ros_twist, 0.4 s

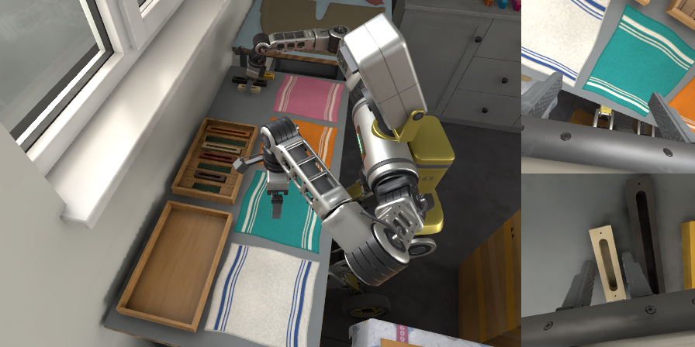R 447 -505 21, 25 -6 -97, -21 -98 0, 36. L 358 187 225, 0 0 -100, 0 -100 0, 110. Base. Camera 393 681 931, 0 -62 -78, -100 0 0

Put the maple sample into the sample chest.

right_twist: {linear: {x: 0.000, y: 0.000, z: -0.001}, angular: {x: 0.00, y: 0.00, z: 0.00}}
right_gripper: {position: 0.000}
left_twist: {linear: {x: 0.000, y: 0.000, z: 0.000}, angular: {x: 0.00, y: 0.00, z: 0.00}}
left_gripper: {position: 0.110}
cmd_vel: {linear: {x: 0.000, y: 0.000}, angular: {z: 0.000}}
